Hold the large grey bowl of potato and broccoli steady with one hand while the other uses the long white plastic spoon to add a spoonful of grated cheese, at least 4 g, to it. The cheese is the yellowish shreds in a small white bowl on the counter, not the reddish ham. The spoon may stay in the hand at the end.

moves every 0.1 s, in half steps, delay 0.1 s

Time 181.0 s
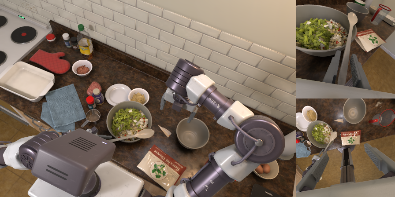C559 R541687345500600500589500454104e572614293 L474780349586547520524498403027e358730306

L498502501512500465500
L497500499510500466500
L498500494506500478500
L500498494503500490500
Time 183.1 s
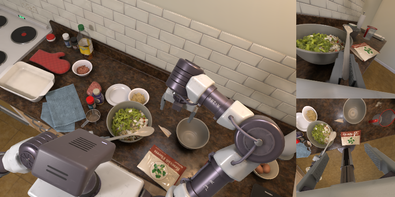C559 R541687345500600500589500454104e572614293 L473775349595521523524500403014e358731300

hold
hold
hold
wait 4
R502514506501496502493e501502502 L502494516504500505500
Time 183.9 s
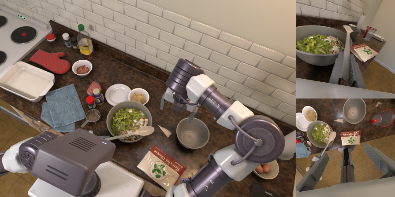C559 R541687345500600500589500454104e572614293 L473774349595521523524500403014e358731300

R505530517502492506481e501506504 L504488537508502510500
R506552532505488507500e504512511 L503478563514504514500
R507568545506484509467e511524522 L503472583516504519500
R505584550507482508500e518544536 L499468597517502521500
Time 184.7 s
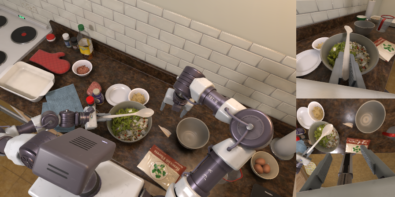C559 R541718362490599506595512473072e578629305 L471763383588540526517525405014e357723328

R480608531512488502473 L467454597513496523500
R477606528512492502500 L465464597512498525500
R473608525513494499487e496572545 L467474603512500530500
R472608522513496499500e491570542 L474492598511502532500
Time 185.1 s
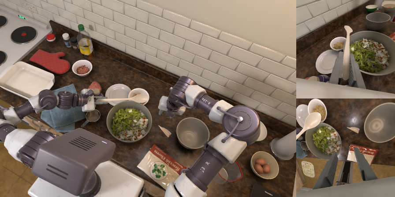C559 R537737368488599512597514479043e579641312 L465757401581551531514535407014e357714340

R468608517512498497500e485574544 L482504591509504535500
R466606513514500497500e488588541 L490514573506506532500
R465602509514502497497e487598537 L495516558507506528500
R465592505511502496500 L499516537506504521500
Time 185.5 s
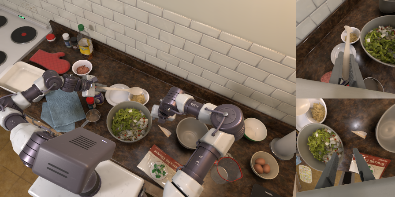C559 R530760372490598520597514482040e576656320 L461759419568566531502541409014e365712354

R468576502511502496500 L501512523504504516500
R477556501509502496500 L499504509
R482540498506502498500e489550511
R490520497504502499500e494532507
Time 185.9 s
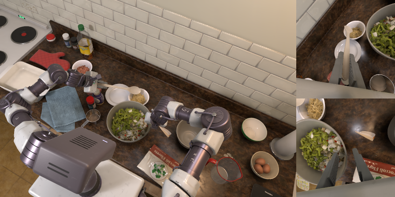C559 R525775373493596526597512481038e573671326 L461761424562572531495543410014e372712360

R499506496
hold
hold
hold
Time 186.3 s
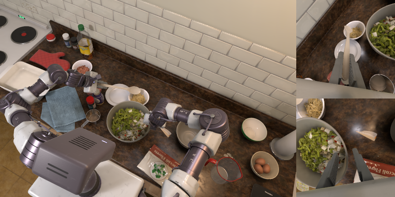C559 R524777373493596527597512480038e572675326 L461761424563572531496543410014e372712360

hold
hold
R500496496
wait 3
R500514500500500500497
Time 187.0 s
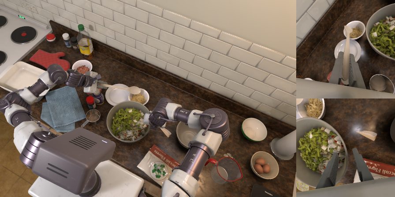C559 R524776373493596527597512481038e572674326 L461761424563572531496543410014e372713360

R500528504500500500494
R498538507
R499538509500500500497 L504498499503502503500
R498534507 L513504510521518515500
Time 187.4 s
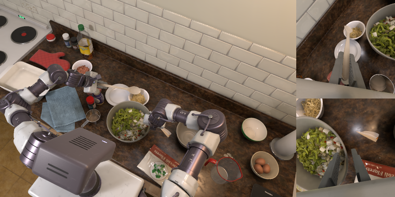C559 R523782374493596526597512481031e571680327 L461761424562572531495543410014e372713360

R497528503502500499470 L522510524543534526500
R500516500 L524514527556546532500
L520514522557548529500
R501498497501500502500 L514512514552544523500
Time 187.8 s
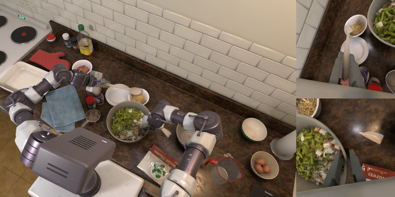C559 R523787376494596527597512481014e570683328 L465764429558572537465563431014e376714363

L509510507537532518500
L504506499499500509500
L502502493462464502500
L497504488442444495500
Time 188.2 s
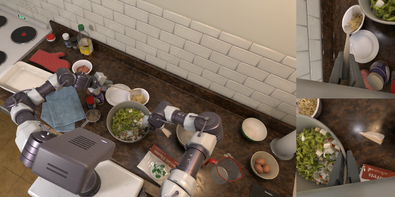C559 R523787376492596527597513481010e571684327 L467766431556573539452567444014e379715365

L494506485438440490500
L494506485439438487500
L497504482442440489500e533482530
L503502480444442488500e521464532
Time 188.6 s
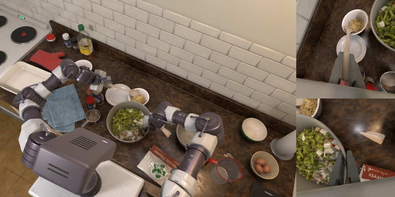C559 R523787376491596527597514481010e571684327 L466767428549583527488537408014e387714371

L503498481451448491500e517468526
L503494492489488500500e510484513
L506494504528528511500
L506494509550552517500
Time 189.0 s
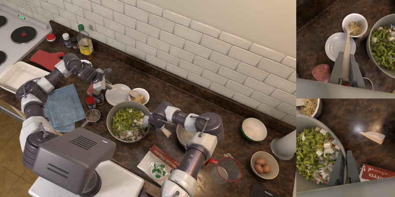C559 R523787376491596527597514481010e571684327 L467767426547586520509518402014e387709374

L506492509556558517500
L505494507556560517500
L502496506550552513500
L496508495517516500500
